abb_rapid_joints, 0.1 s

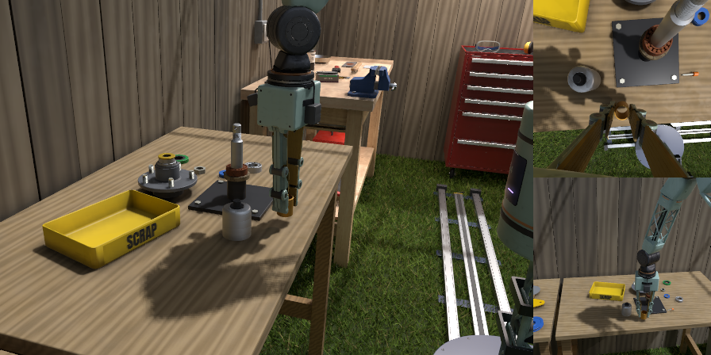R joints -29 46 116 -1 19 -138, 634 333 59, 0 -1 -100, -22 -98 1, 33. Torso joints 229. Base. Camera 423 1234 460, 25 -90 -36, -96 -28 3
MoveAbsJ [-29.0,45.7,115.5,-0.7,19.1,-137.7], vmax, fine, tool0;
g_MoveTo 32.5;
Set_torso [228.6];
Set_base [0.0,0.0,0.0];

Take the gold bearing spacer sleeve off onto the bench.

MoveAbsJ [-28.9,47.1,115.8,0.4,17.1,-138.8], vmax, fine, tool0;
g_MoveTo 23.4;
Set_base [0.0,-0.2,0.0];
